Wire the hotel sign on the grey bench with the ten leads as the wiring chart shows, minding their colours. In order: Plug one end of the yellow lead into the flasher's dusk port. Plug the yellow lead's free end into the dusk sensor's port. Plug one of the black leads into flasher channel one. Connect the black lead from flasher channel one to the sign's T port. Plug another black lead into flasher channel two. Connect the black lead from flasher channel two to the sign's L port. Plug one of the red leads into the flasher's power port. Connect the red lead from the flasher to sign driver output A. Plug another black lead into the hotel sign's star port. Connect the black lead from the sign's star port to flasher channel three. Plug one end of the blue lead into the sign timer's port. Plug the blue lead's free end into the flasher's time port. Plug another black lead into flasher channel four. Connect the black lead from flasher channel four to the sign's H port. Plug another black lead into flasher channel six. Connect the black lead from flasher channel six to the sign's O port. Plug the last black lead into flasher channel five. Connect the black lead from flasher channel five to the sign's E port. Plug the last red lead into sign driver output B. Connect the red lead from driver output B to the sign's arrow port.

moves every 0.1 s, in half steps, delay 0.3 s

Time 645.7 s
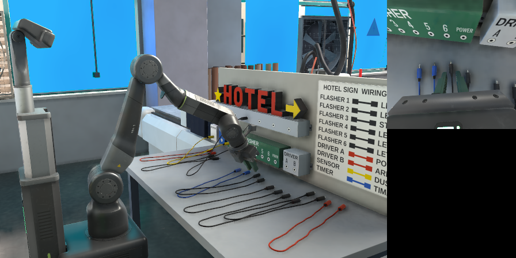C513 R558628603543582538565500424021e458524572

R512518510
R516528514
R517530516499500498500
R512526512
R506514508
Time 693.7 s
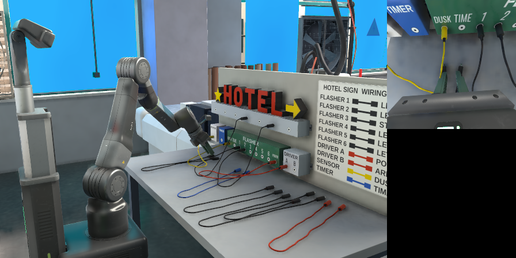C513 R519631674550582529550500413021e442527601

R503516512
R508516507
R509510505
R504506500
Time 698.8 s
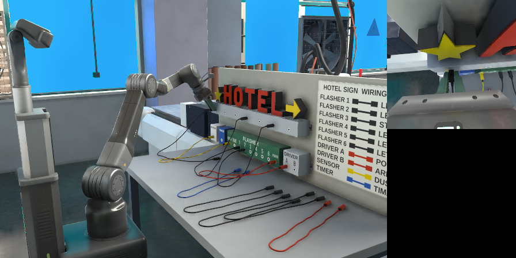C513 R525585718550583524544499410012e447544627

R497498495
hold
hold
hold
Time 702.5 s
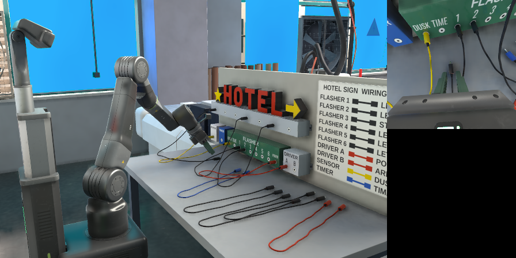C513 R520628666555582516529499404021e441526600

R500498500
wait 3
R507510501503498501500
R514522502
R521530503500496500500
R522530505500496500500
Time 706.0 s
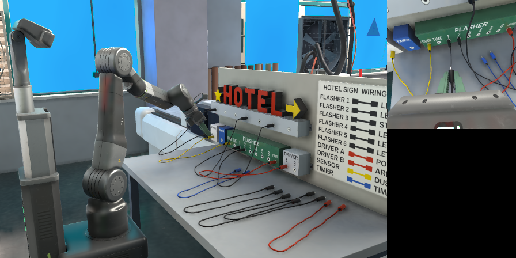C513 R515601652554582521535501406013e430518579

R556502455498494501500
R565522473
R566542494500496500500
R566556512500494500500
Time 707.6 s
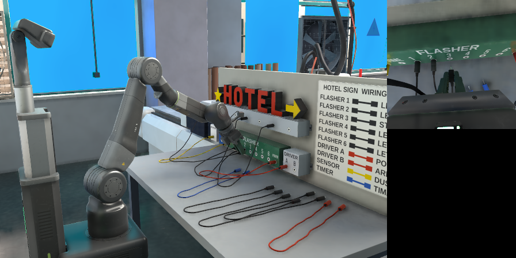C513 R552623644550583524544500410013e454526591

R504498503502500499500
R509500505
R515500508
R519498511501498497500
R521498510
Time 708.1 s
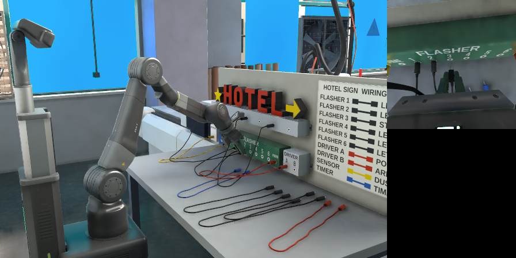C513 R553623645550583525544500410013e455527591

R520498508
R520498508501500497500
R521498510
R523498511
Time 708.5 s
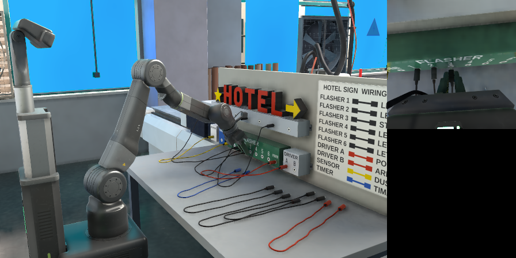C513 R558623647551582526545500411013e458529593

R520498508
R521498510
hold
hold
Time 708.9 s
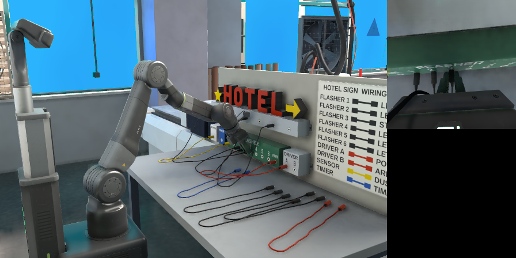C513 R559623648550583525545500410013e460530595

R509498505503500496500
R499498498501500497510
R496498497501500497509
hold
hold
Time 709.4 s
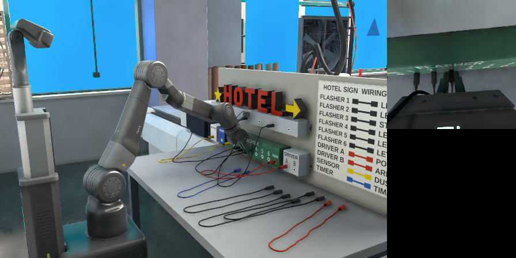C513 R559623648550583525545500410013e460530595

hold
hold
hold
hold
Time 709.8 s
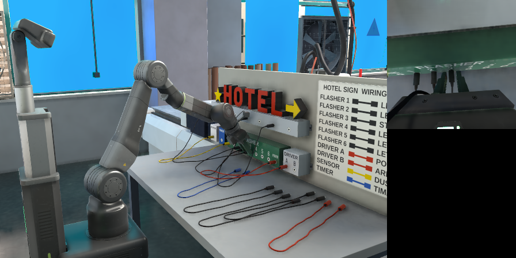C513 R559623648551582525545500410023e459530594

hold
R494492496
R485486492
R472476485
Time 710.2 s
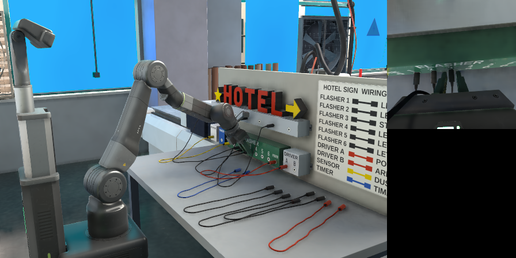C513 R559623648551582525545500410022e459529594

R462470476500498500500
R454466465500494500500
R451470450500490500500
R453480436500484500500
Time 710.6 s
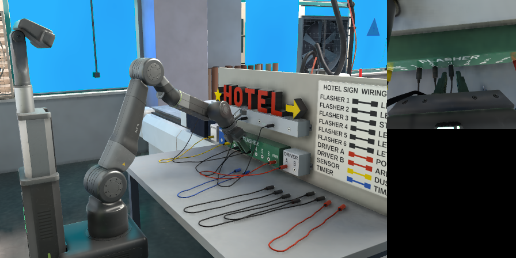C513 R555620646551582525545500411022e456527592

R459492426500478500500
R466504426500476500500
R472514429500478500500
R481526447500482500500
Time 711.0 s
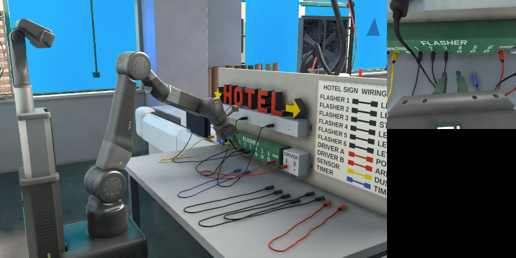C513 R545614634548582530554500416022e446521582

R489538468500486500500
R498544487
R505542497
R506532504500498500500
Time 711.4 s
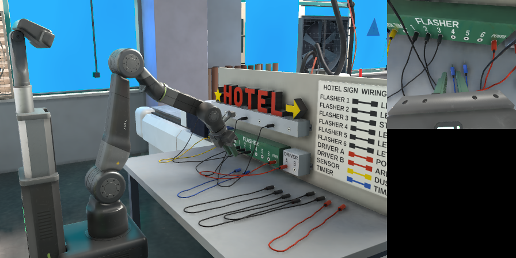C513 R540619621544582538566500425022e441519574

R504520503
R501508502
hold
hold
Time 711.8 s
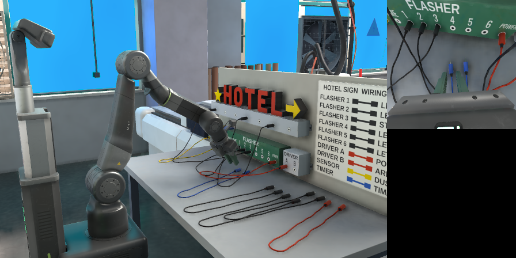C513 R541627620542582539568500427022e446520576

hold
hold
R500500500
R498500501
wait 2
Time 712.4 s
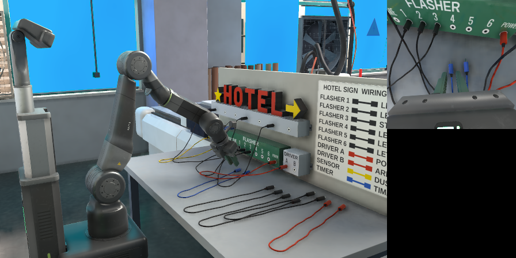C513 R541628620542582539568500427022e447521576

hold
R504508505
R510520511
R514530515500502500500
R517532516
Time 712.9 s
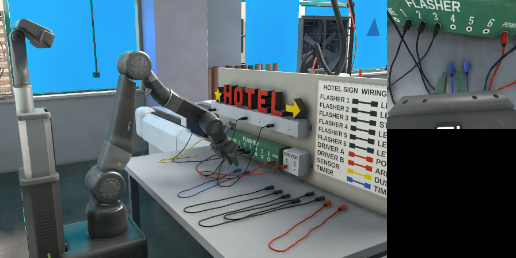C513 R541628621542582539568500427022e447521576

R513524514
R506514508
R501506502500500500500
hold
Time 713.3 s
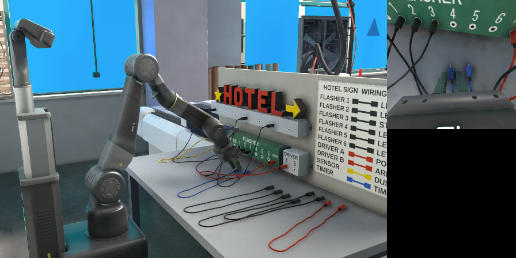C513 R544635624543582539567500426022e453523580

R499498498
R499498498500500500479
hold
hold
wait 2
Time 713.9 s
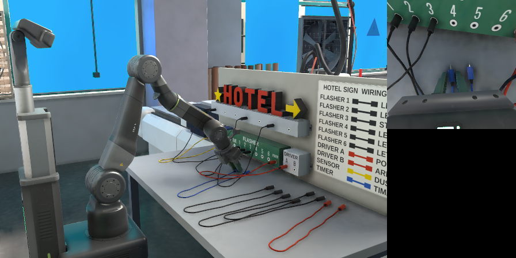C513 R545636625542582539567500426022e455524582

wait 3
R495488498
R490478494
R485462487
R481444485
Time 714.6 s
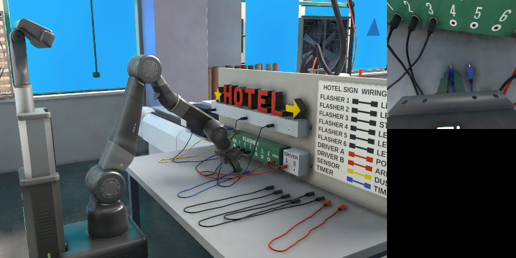C513 R545636625542582539567500426012e455524582

R474428484
R467420487500502500500
R458416496500504500500
R452416506500504500500
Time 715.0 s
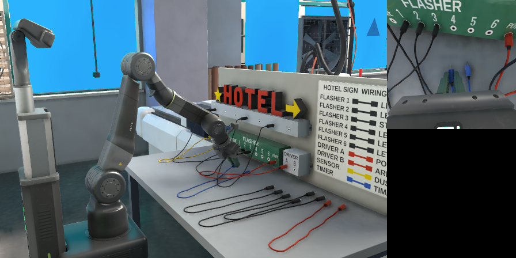C513 R543628623543582539567500426012e449521578

R450418520500506500500
R451424535500506500500
R456434551500506500500
R465444564501508502500
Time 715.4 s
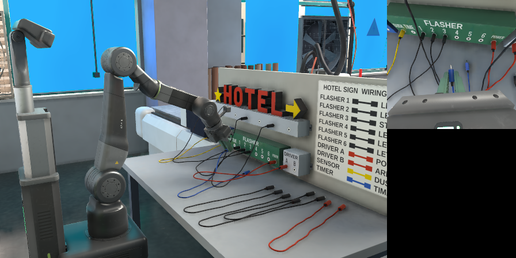C513 R534610622544582538565500424012e433517569

R472458579501508502500
R476472587500508500500
R481488594500508500500
R485502596500506500500
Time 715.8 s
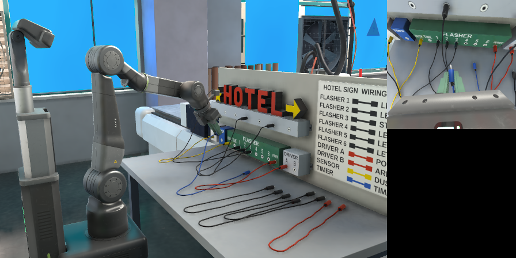C513 R524595632545582535561500421012e424516565

R492516597501506502500
R498526595503508501500
R501534593502508499500
R500540591500506500500
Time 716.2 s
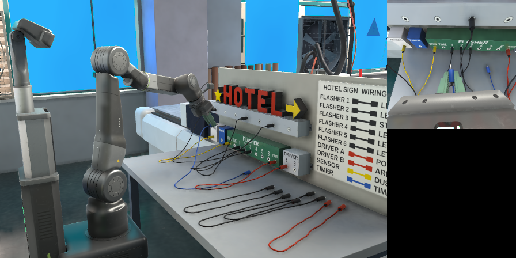C513 R520592653547582531556499417012e428517574

R497546589500506500500
R495550585502508499500
R495552580502508499500
R499552574500506500500
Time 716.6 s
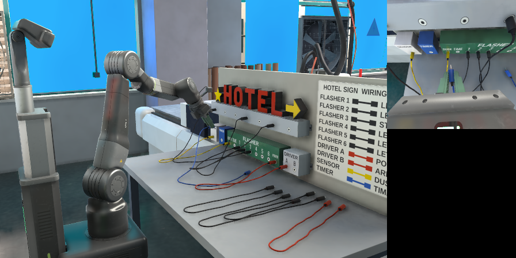C513 R520599674548583528551500414012e436521590

R507552559500504500500
R516548546
R519540529503502501500
R519532515
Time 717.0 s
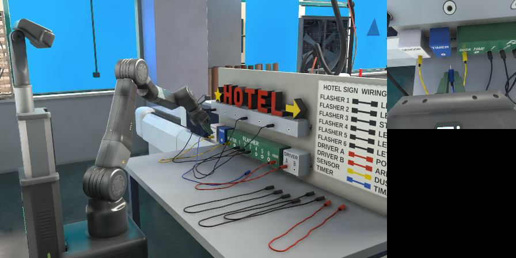C513 R519611693550583525546499411012e441529608

R515520508
R510512502
R504504500
R502500499
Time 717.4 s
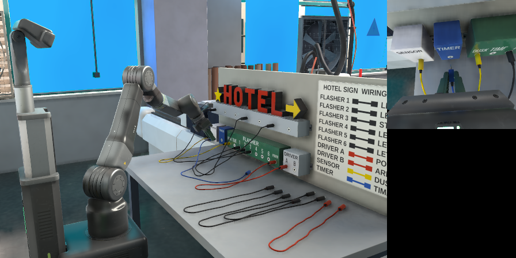C513 R523621701550583525544500410012e445536617

hold
hold
hold
hold
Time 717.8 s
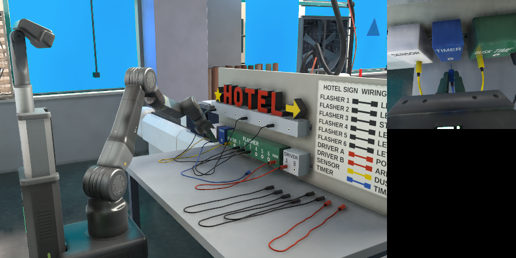C513 R524623701550583525544500410012e446537618

hold
R500496496
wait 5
R503498501
R508500503501500497500
R516500505
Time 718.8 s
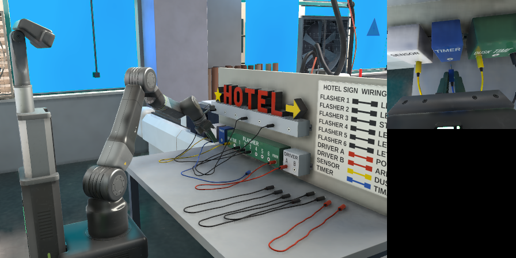C513 R525623701550583525544500410012e446537618

R519498506501500497500
R520498508
R521498507501500497500
R522498509
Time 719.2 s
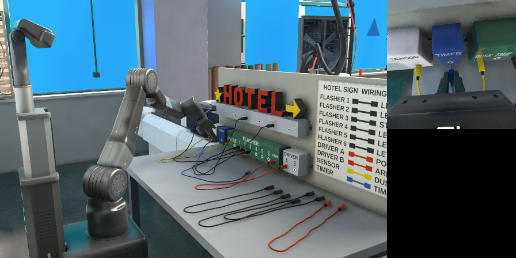C513 R527623703551582525544500410012e447538619

R525498510
R526496512503498496500
R526498512505498496500
hold
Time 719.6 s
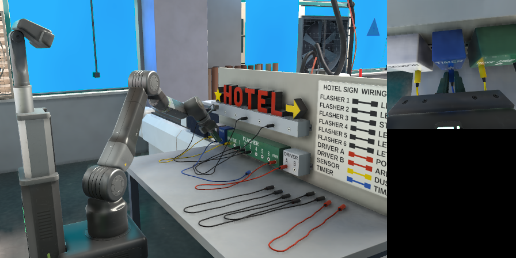C513 R530623704551582524544499410012e450540621

R521498510
hold
hold
R508498503505500496500
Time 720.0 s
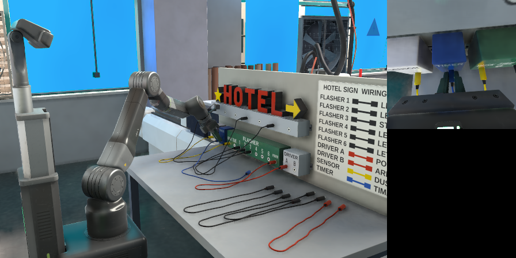C513 R531623705551582525545499410012e451541622

R499498498504500498510
R498498496502500499509
hold
R498498496
hold
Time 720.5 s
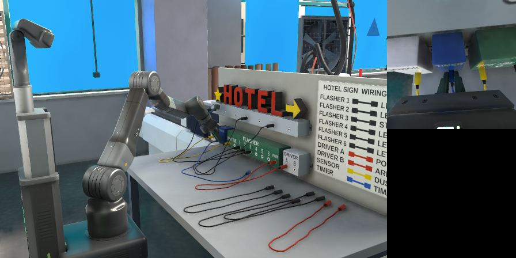C513 R531623705551582525544500410012e450541622

hold
hold
hold
hold
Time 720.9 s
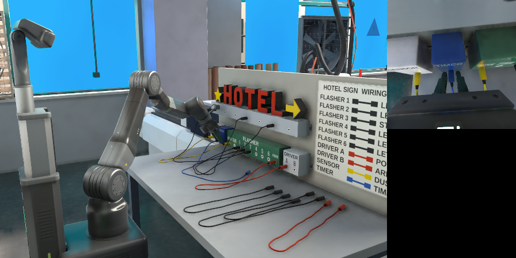C513 R531623705551582525544500410021e450540621

hold
R493492495
R486484489
R472470483500498500500
R462458476500498500479
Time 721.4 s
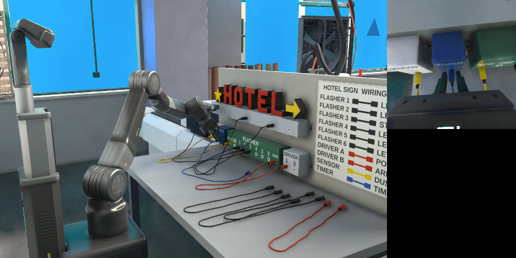C513 R531623705551582526544500410021e450540621

R449442469500496500500
R442432464500494500500
R440426460500490500500
R445428456500488500500
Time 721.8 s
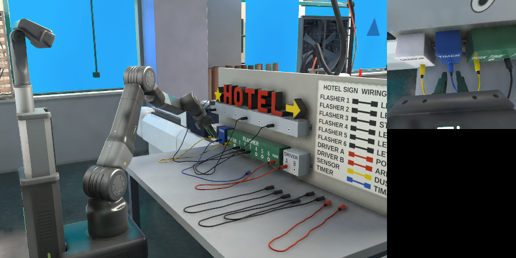C513 R524616701551582526546500411019e446536616

R455438449500488500500
R468452440500490500500
R489468427500490500500
R507484419500488500500
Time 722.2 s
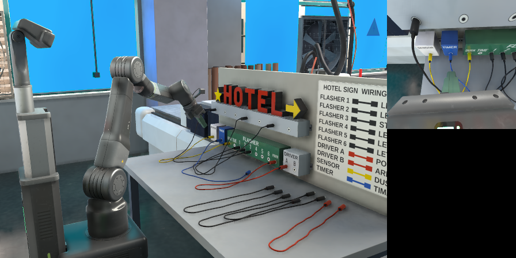C513 R511600692549582530552500415000e436526602

R523496411498488501500
R534504405498488501500
R537508404500488500500
R536508402500490500500
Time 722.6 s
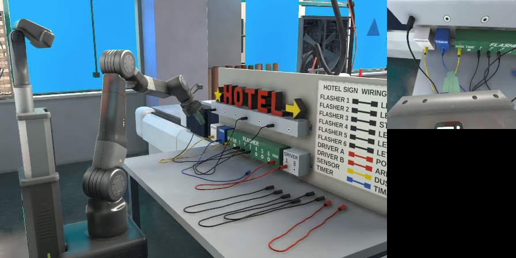C513 R510595676546581535560500420000e431519587

R535508403500490500500
R536508405500488500500
R536508405498488501500
R537508404498490501500
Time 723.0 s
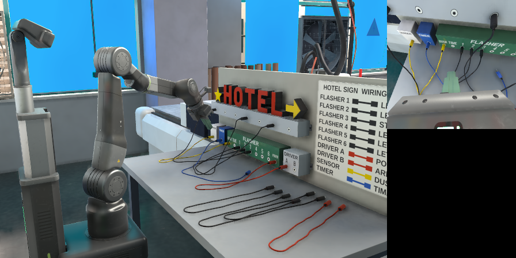C513 R518597654543582539567500425000e429517575

R535508403499490498500
R535510403499488498500
R536510405498488501500
R537514408498488501500
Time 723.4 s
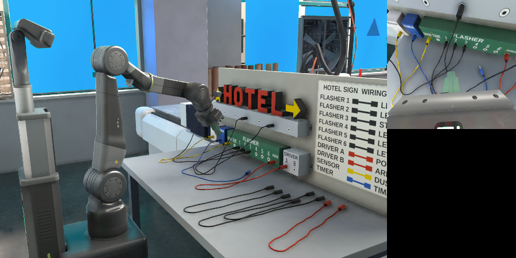C513 R527599633539582542573501432000e428516568

R539522421499488498500
R542530439499488498500
R548542465498488501500
R551556486498490501521
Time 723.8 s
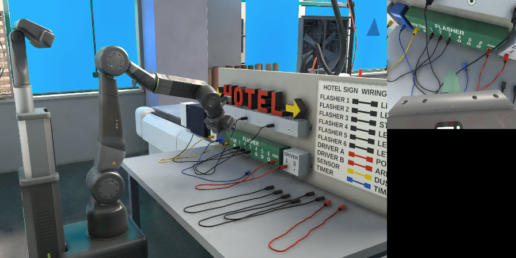C513 R535602612535582546579501439000e430516565

R547566506500492500500
R540570518499494498500
R529564519
R515554517
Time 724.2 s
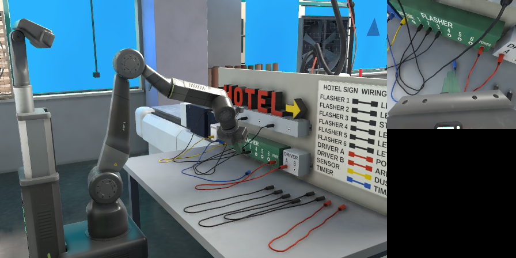C513 R546612606531582548584501446000e444519567

R505536511500500500500
R502520508
R500508504
hold
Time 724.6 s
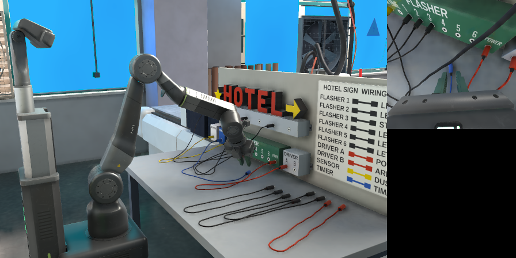C513 R552626610530582549585500447021e457523572

hold
hold
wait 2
R498500501
hold
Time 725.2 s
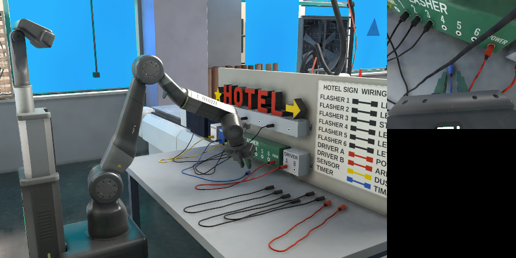C513 R552628611530582549585500447021e459524573

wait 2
R501508506
R504520513
R507528519
R509530518
R507524514500498500500
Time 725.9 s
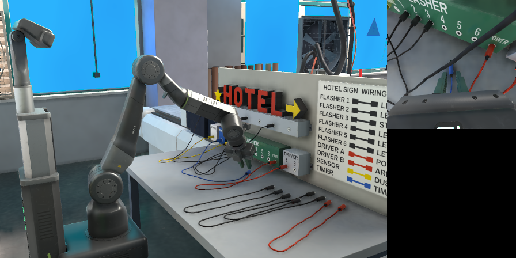C513 R552629612530582549585500447021e460525573

R503514510
R500506504
hold
hold
